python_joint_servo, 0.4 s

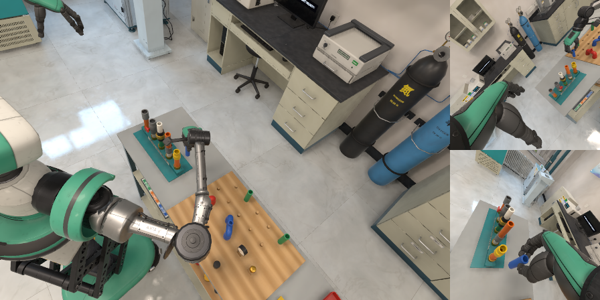R joints 81 98 -71 120 100 -58 -9, 407 -353 253, 0 -1 -100, 86 50 0, 12, tips 15 32 124, 24 59 126, 6 59 125, -10 42 56, -22 42 51. L joints 103 23 -33 72 80 -114 -3, 480 133 565, 0 0 -100, -62 78 0, 96, tips 15 12 123, 21 -106 124, 4 -106 125, -13 -107 122, -28 -104 102. Torso joints 332. Base. Camera -155 -541 1111, 57 4 -82, 27 -95 15
right.servo_j([1.410, 1.716, -1.247, 2.097, 1.748, -1.019, -0.161])
right.gripper.move(0.012)
right.move_thumb(0.015, 0.032, 0.124)
right.move_index(0.024, 0.059, 0.126)
right.move_middle(0.006, 0.059, 0.125)
right.move_ring(-0.010, 0.042, 0.056)
right.move_little(-0.022, 0.042, 0.051)
left.servo_j([1.795, 0.408, -0.575, 1.250, 1.399, -1.985, -0.060])
left.gripper.move(0.096)
left.move_thumb(0.015, 0.012, 0.123)
left.move_index(0.021, -0.106, 0.124)
left.move_middle(0.004, -0.106, 0.125)
left.move_ring(-0.013, -0.107, 0.122)
left.move_little(-0.028, -0.104, 0.102)
torso.move(0.332)
base.move(0.000, 0.000, 0.000)

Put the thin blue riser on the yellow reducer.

right.servo_j([1.385, 1.610, -1.227, 2.150, 1.663, -1.007, -0.042])
right.gripper.move(0.000)
right.move_thumb(0.016, 0.043, 0.121)
right.move_index(0.023, 0.053, 0.124)
right.move_middle(0.006, 0.055, 0.123)
right.move_ring(-0.011, 0.042, 0.056)
right.move_little(-0.021, 0.042, 0.051)
left.servo_j([1.795, 0.408, -0.575, 1.252, 1.400, -1.986, -0.058])
